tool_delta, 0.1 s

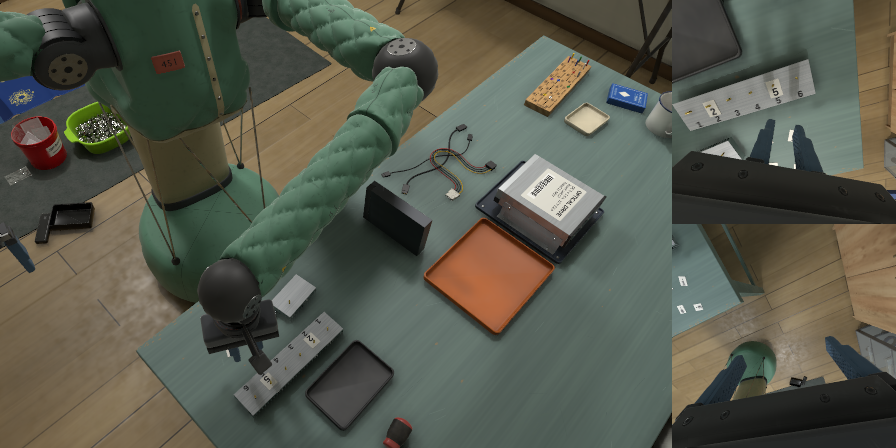R -482 672 378, 0 100 0, -82 0 -57, 110. L -126 858 358, 0 100 0, -96 0 -27, 26. Camera 919, 2 81 59, 100 -3 0

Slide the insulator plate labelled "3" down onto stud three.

R501500500 L472515499500499538500
